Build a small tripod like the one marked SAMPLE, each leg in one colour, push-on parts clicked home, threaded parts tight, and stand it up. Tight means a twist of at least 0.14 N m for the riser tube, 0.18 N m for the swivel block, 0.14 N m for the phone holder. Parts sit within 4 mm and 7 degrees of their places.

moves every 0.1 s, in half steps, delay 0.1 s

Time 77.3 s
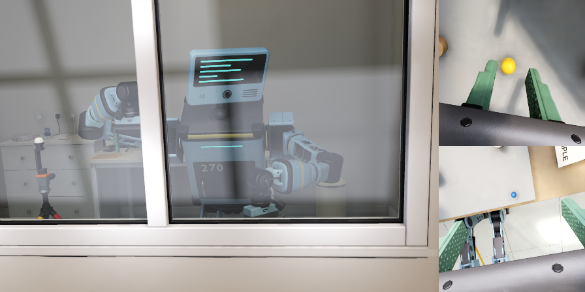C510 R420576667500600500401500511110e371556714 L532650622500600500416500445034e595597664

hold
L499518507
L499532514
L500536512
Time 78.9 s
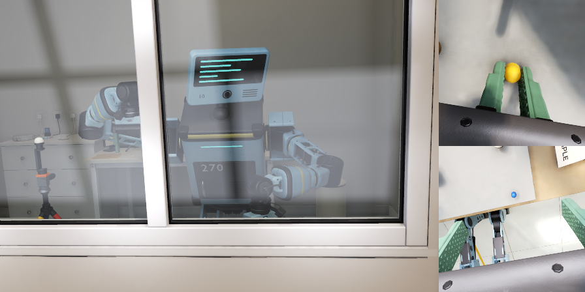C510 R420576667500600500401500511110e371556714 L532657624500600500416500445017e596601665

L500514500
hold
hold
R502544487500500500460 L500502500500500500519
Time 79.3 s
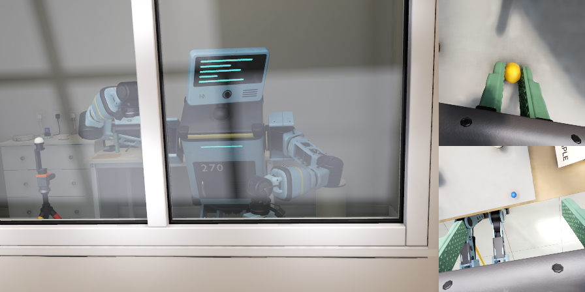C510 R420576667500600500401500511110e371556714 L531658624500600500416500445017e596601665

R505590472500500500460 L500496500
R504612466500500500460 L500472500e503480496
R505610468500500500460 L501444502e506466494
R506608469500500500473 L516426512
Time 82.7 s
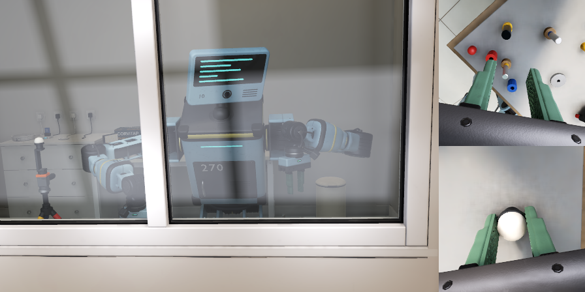C510 R422655645500600500401500511030e374587703 L564616651500600500417500445036e629582686

hold
R503496501
R517480506
R538464511
R566464521
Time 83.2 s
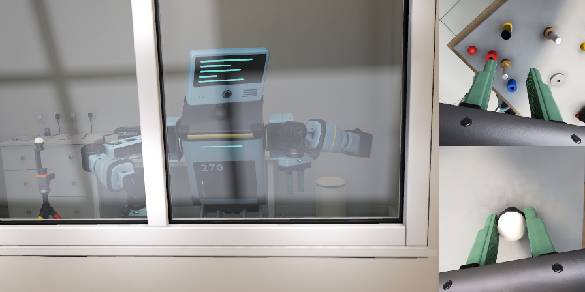C510 R424653646500600500401500511030e374586703 L564616651500600500417500445036e629582686

R586472528
R597478531e535488460
R599480530e542490456
R600486532e549492452
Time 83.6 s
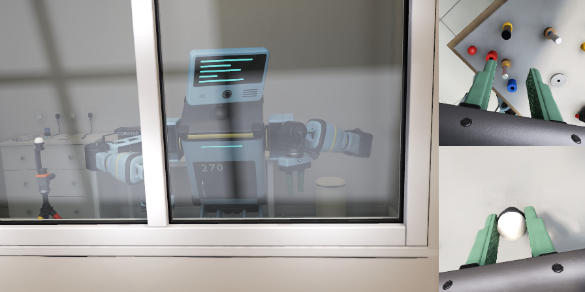C510 R443647652500600500401500511030e379584696 L564616651500600500417500445036e629582686

R600492532
R600498532
R601498531
R601500534
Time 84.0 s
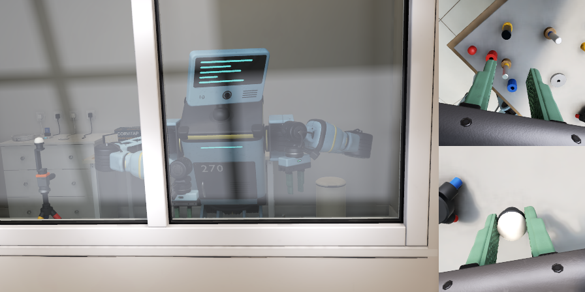C510 R464645658500600500401500511030e391583686 L564616651500600500417500445036e629582686

R601500534
R600500532
R600500532
R601504534e592502472
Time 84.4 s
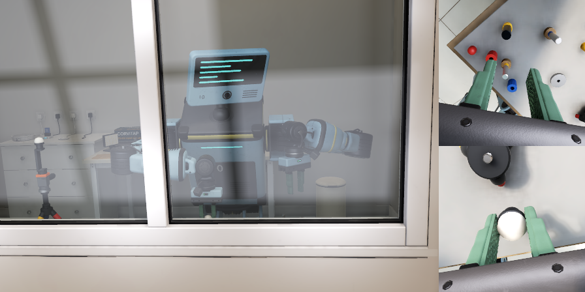C510 R486645665499600500401499511030e409585676 L564616651500600500417500445036e629582686

R600508532499500498500
R600512532
R597518531
R593524529
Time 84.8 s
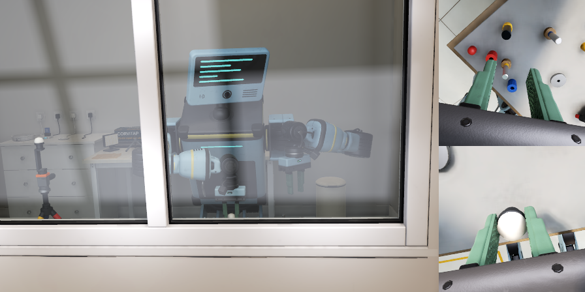C510 R508647672500600500401500511030e429586671 L564616651500600500417500445036e629582686

R582528525
R550530516
R517530506
R500518500
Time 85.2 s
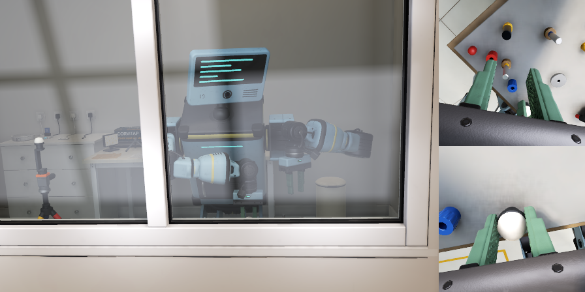C510 R522654676500600500401500511030e446591671 L564616651500600500417500445036e629582686

hold
hold
hold
R498500501500500500520
hold
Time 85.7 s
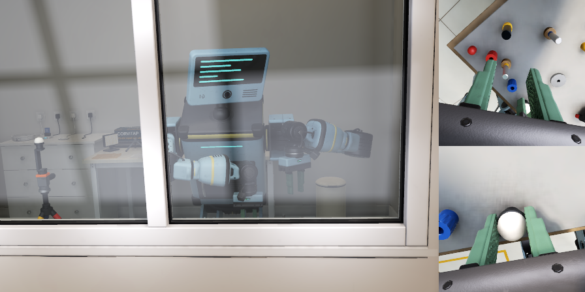C510 R522655676500600500401500511030e446592671 L564616651500600500417500445036e629582686

hold
hold
R500484500
R500456500
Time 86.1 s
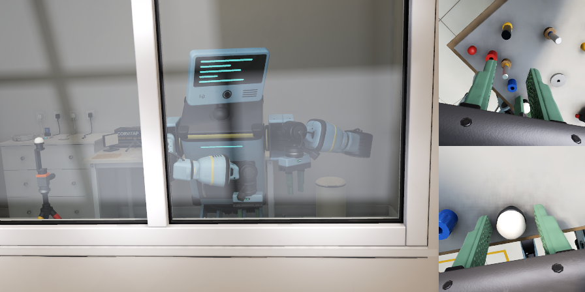C510 R522655676500600500401500511050e446592671 L564616651500600500417500445036e629582686

R487440501
R461446503
R432460505500500500484
R409472509
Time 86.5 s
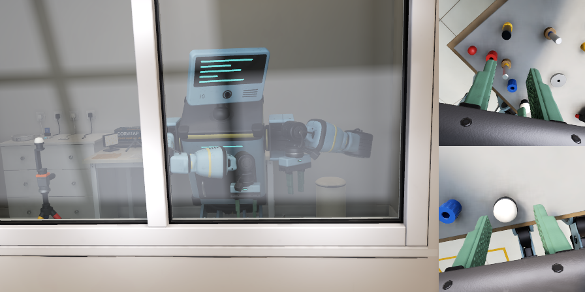C510 R518645676500600500401500511050e442586671 L564616651500600500417500445036e629582686

R396480509
R392486511
R392490511e391488526
R391496510e391488535
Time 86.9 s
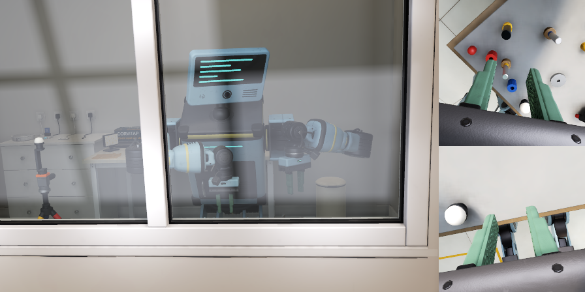C510 R497640679501600499401501511034e421584673 L564616651500600500417500445036e629582686

R389500511e390494545
R390502512e395498553
R389500511e394498565
R389500511e396494576
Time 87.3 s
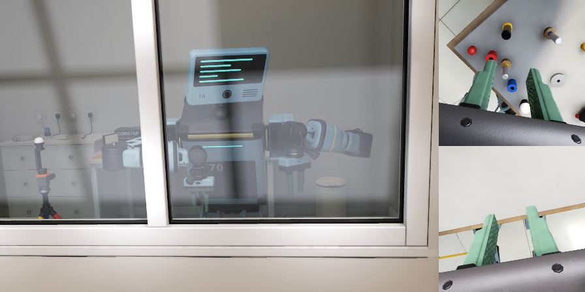C510 R474639682501600500401501511034e397582682 L564616651500600500417500445036e629582686

R390504512501500502500
R392508511
R392514511
R392522511
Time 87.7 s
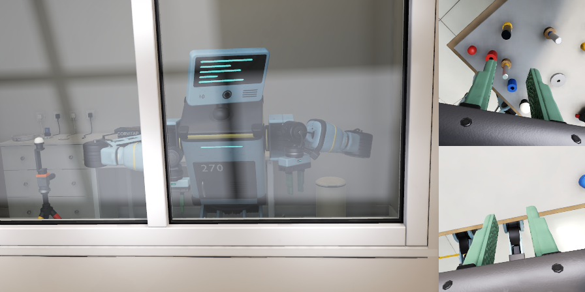C510 R450640684501600500401501511034e375582701 L564616651500600500417500445036e629582686

R400532509
R412542510
R436536508
R470518503
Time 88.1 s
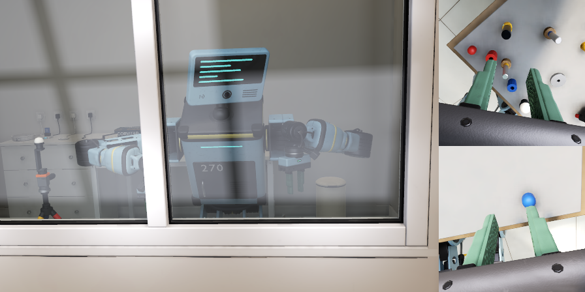C510 R429647687501600500401501511034e362585724 L564616651500600500417500445036e629582686

Re499492503
hold
hold
hold
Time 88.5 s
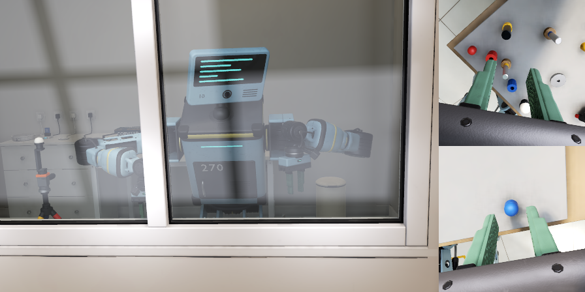C510 R425649687500600500401500511034e360584728 L564616651500600500417500445036e629581686

hold
hold
R502500499
hold
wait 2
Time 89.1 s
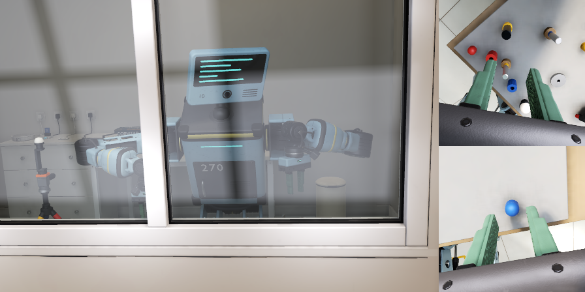C510 R425649687500600500401500511034e361584727 L564616651500600500417500445036e629582686

R501518502
R501538502
R501540502
R501528502
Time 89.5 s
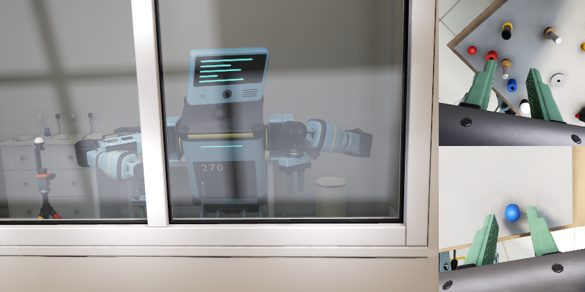C510 R426654687500600500401500511034e361586727 L564616651500600500417500445036e629582686

R501514502
hold
hold
R498500501500500500466
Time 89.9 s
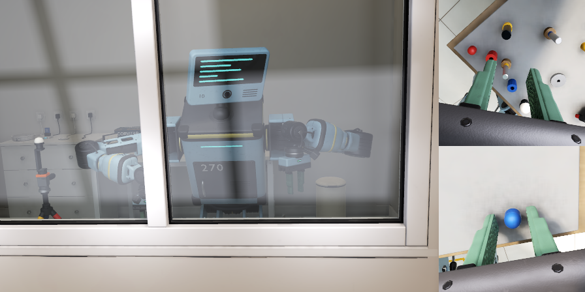C510 R426657688500600500401500511034e361587726 L564616651500600500417500445036e629582686

hold
R500500500
hold
R504496498
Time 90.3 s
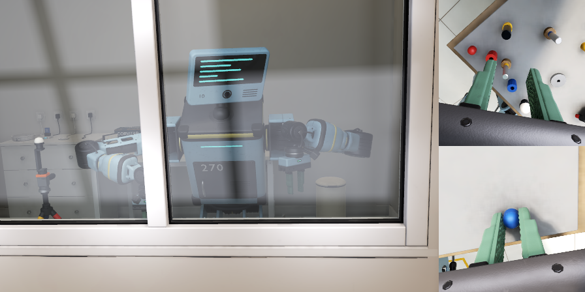C510 R426657688500600500401500511017e361587727 L564616651500600500417500445036e629582686

R515474490
R530452479
R552440467
R569440455
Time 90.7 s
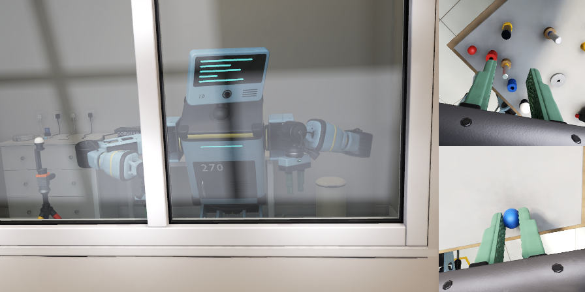C510 R430650685500600500401500511017e362586723 L564616651500600500417500445036e629582686

R578446450e556472403
R581452449e563474406
R585464447e568484412
R587478446e578490418
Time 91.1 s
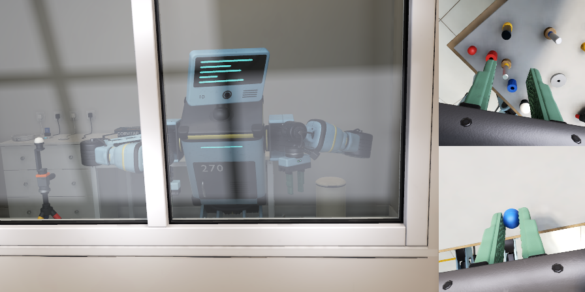C510 R447638674500600500401500511017e373581703 L564616651500600500417500445036e629582686

R589490442
R591498441
R592502443
R592500443
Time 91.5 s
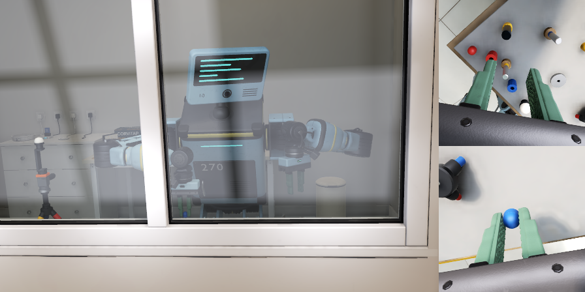C510 R466637661500600500401500511017e391580686 L564616651500600500417500445036e629581686

R592502443
R591508441
R587518443e595504466
R584528445500500500500
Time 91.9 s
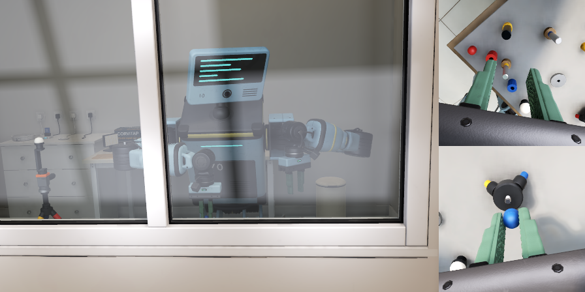C510 R485637648500600500401500511017e411581675 L564616651500600500417500445036e629581686

R582540446
R579550448
R574560452
R565560457
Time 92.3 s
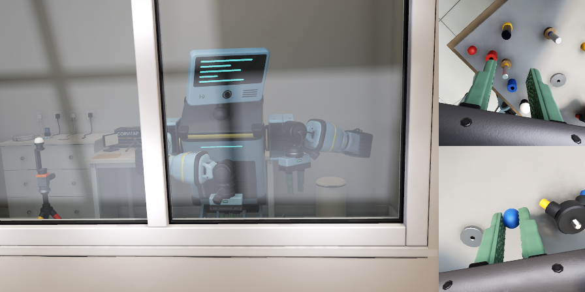C510 R503646637499600501401499511017e432585671 L564616651500600500417500445036e629582686

R540554473
R512540489
R498522496
hold
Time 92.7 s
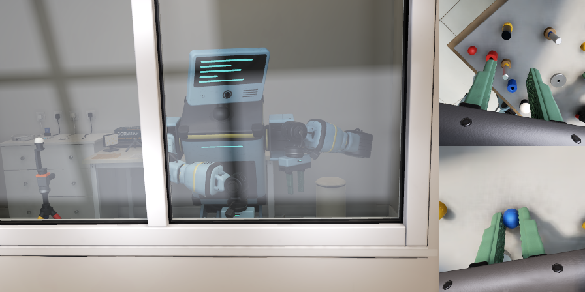C510 R510656632500600500401500511017e445591671 L564616651500600500417500445036e629582686

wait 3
R497502499
hold
hold
R497502499500500500519
hold
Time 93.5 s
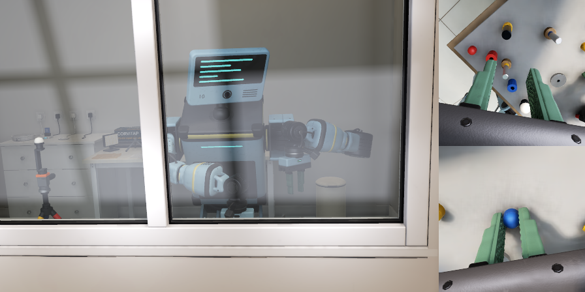C510 R510656632500600500401500511017e445592671 L564616651500600500417500445036e629582686

hold
hold
hold
hold
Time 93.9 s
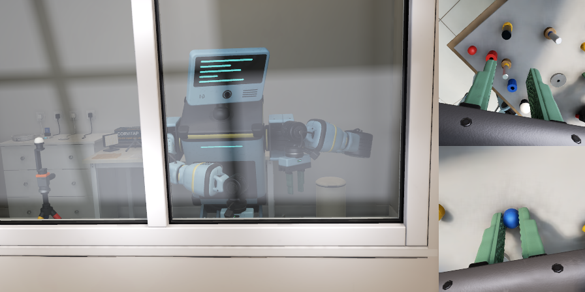C510 R510656632500600500401500511018e444592671 L564616651500600500417500445036e629582686

hold
hold
R498484501
R493458504
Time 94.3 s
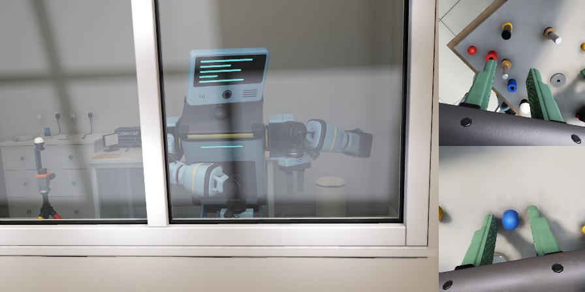C510 R509657632500600500401500511036e444592671 L564616651500600500417500445036e629582686

R476442515500496500485
R449444532500492500500
R427452545500488500500
R417456552500486500500
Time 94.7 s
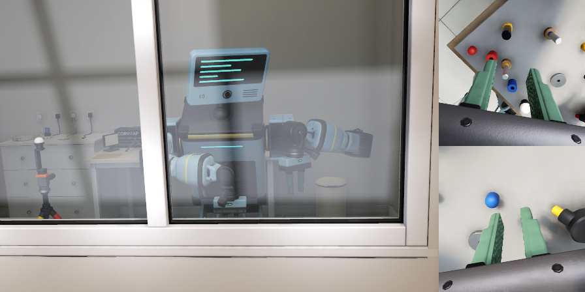C510 R502645637500600500400500507021e436586671 L564616651500600500417500445036e629582686

R421468552500488500500
R428482547503490501500
R448494533503492501500
R475500516
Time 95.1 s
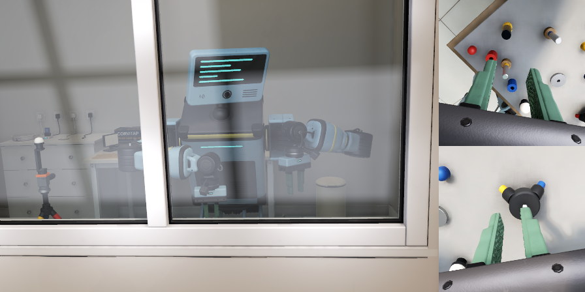C510 R486639648500600500400500499021e416582674 L564616651500600500417500445036e629582686

hold
hold
hold
hold
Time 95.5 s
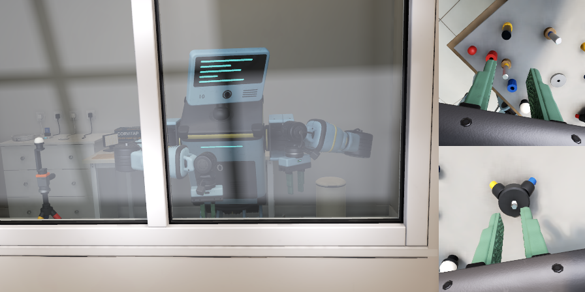C510 R484640649500600500400500497021e413582675 L564616651500600500417500445036e629582686

R495514496500488500500
R493528492500480500500 L495504496500500500497
R494536494500486500500 L472524479494500497500
R497534499 L448548460489500492500
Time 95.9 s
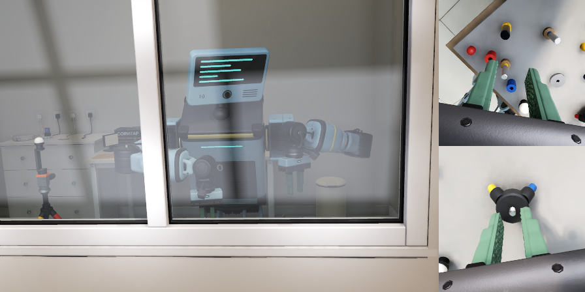C510 R484643648500600500401500489021e412584675 L563617650500600499417500445033e628582686

R499522498 L435560452486502492500
R500508500500500500478 L431560449486502492500
L432560451486500492500
R500498500 L432560451486500492500
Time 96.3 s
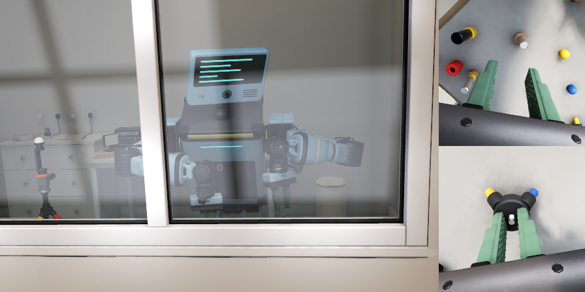C510 R483647648500600500401500488008e412586675 L550630640507599490416501445033e617587675

R496478497500498496500 L434560450484500493500
R492452498500498491500 L434558450484500493500e430522463
R484440495497496481500 L439562456487500493500e434522470
R475440491495494471500 L450562463490500494500e443524479
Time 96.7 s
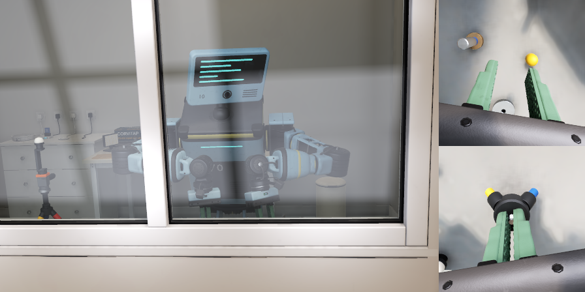C510 R482640647505600499401505487006e410585676 L536643630513597481417501445033e602593666

R469442490494494464500 L471542477494500497500
R467440491496494463500
R468440492496492463500e429500546
R470440491494492464500
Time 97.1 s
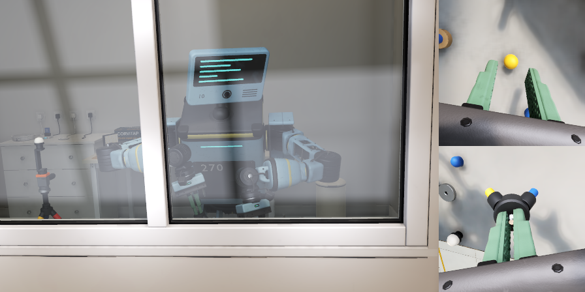C510 R476628645530595496406529481006e395584684 L530650626516596477417501445033e594596663

R470440491494494464500
R470440491494494464500
R467438491493494463500 L500500500
R467438491491494464500
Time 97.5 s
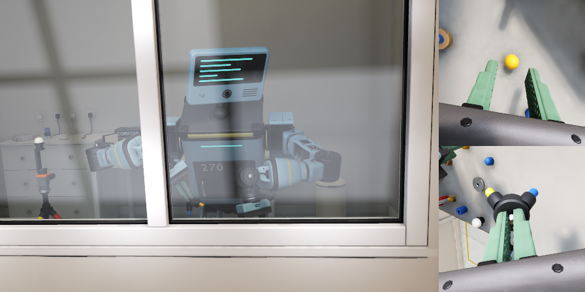C510 R469614644554584494418551474006e383585693 L531650626515596477417500445033e594596663

R467438491491496464500
R467438491492496465500
R467438491492494465500
R467436491491494464500e476512531
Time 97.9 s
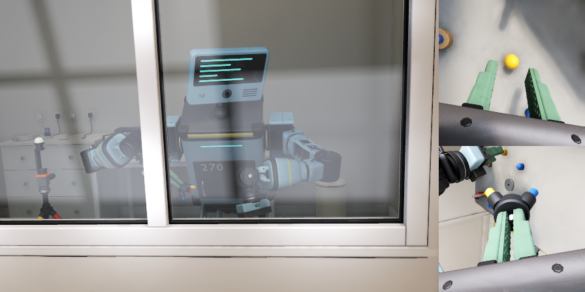C510 R462601642575566491435569468006e375588702 L531650626515596477417500445033e594596663

R467436491491496464500
R468440492492496465500
R479462495495496478500
R493488499
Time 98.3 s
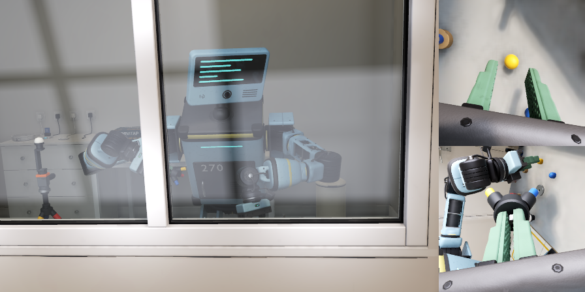C510 R455588640589545490455581461006e371591707 L531650626515596477417500445033e594596663

hold
hold
hold
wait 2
R503500501
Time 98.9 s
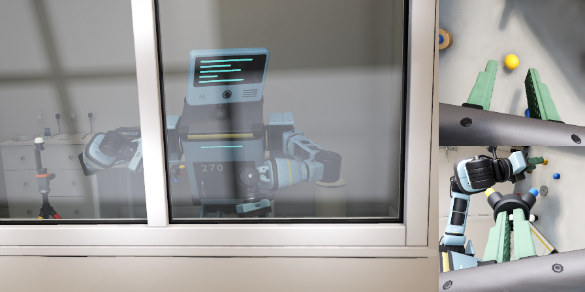C510 R455587640590544491457581460006e371592708 L531650626515596477417500445033e594596663

hold
hold
hold
L503518496
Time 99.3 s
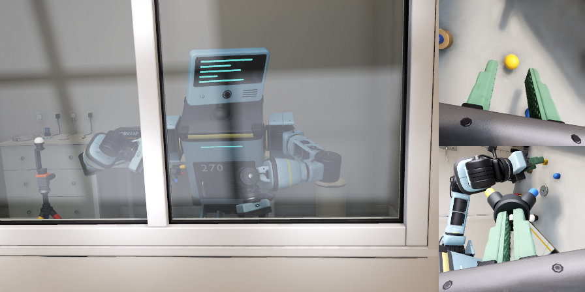C510 R455587640590544491456581460006e371592708 L531650626515596477417500445033e594596663

L505536493
L507538492
L505526493498500501500
L503514496
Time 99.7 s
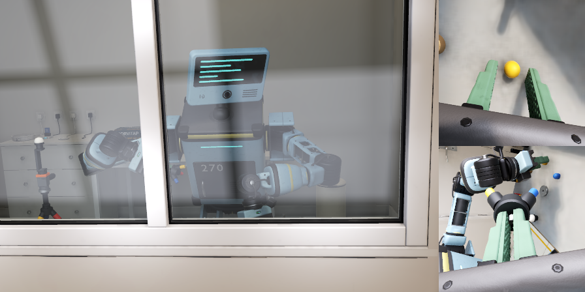C510 R455587640589544491456581460006e371592708 L532656625516596477417501445033e594599664

hold
hold
L500500500500500500466
hold
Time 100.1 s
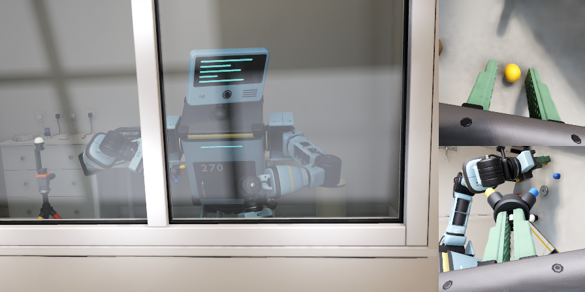C510 R455587640589544491456581460006e371592708 L532657624515596477417500445033e594600664

hold
hold
L502496504
L509476516
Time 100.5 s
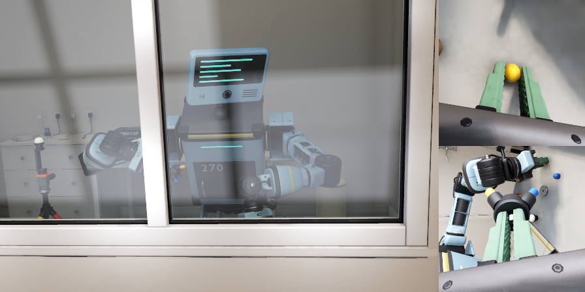C510 R455587640589544491456581460006e371592708 L532657624515596477417500445018e594600664

L516456530500496500500
L529448553500492500500e538474511
L540452574500490500500e549476519
L545454582500490500500e552480524
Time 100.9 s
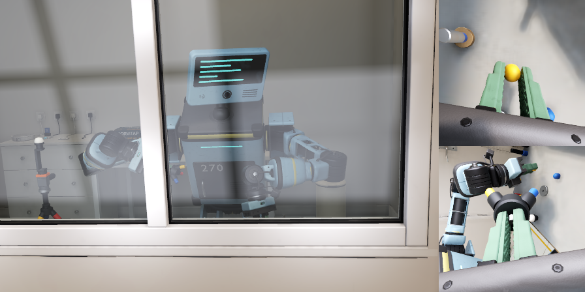C510 R455588640590544491457581460006e371592708 L536648633516596477419499442018e599597665

L545454582502488499500e550480525
L545456582502488499500e549458523
L546462584502490499500e550444525
L549474589502490499500e551454531
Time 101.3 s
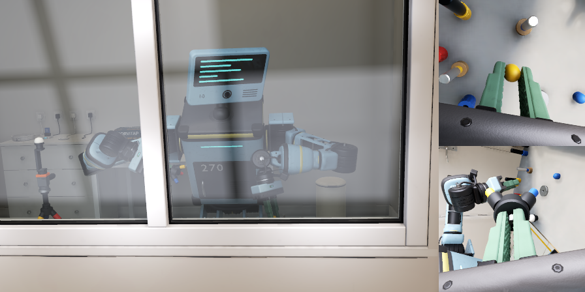C510 R455588640590544491457581460006e371592708 L546639650518596478423499436018e610591671

L547488586503490501500e547480536
L530498554503492501500e529494523
L511500519
hold
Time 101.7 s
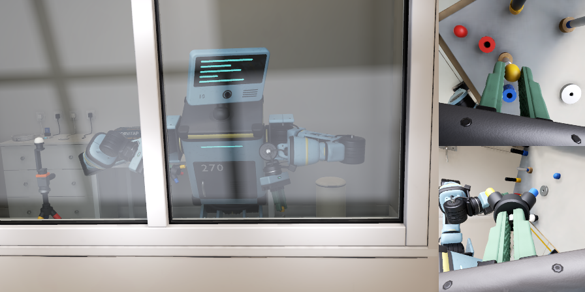C510 R455587641589544491456581460006e371592708 L554636665519596480427500431018e620585677

hold
L505500502
L511502503
L508502502
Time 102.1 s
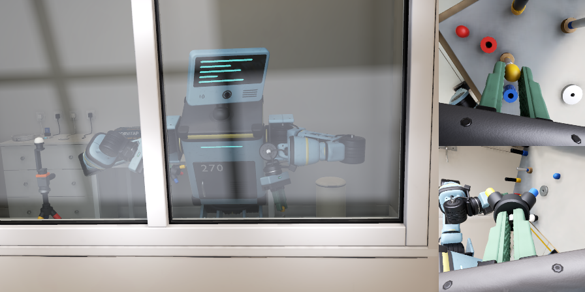C510 R455587640590544491456581460006e371592708 L554636665519596480427500431018e620584677

hold
hold
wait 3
L499510498
L501522497
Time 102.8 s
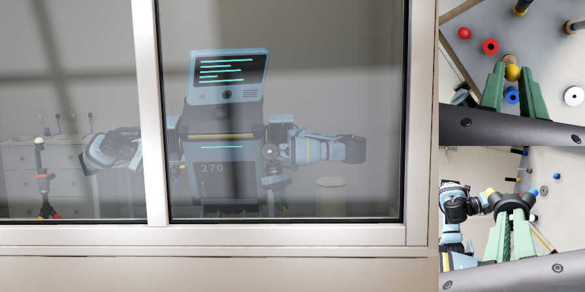C510 R455587640589544491456581460006e371592708 L555636665519596480427500431018e621585678

L502524499
L501518502
L500518500
L500524500
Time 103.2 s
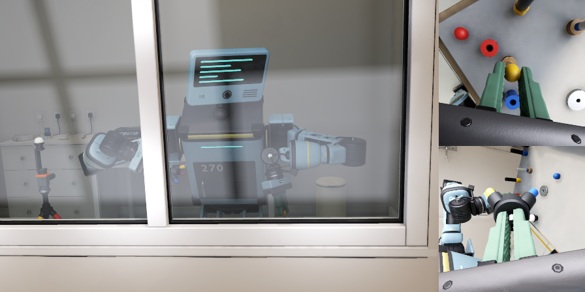C510 R455587640589544491456581460006e371592708 L555640665519596480427500431018e621587678

L500530500500500500500
L501534502
L501528502
hold
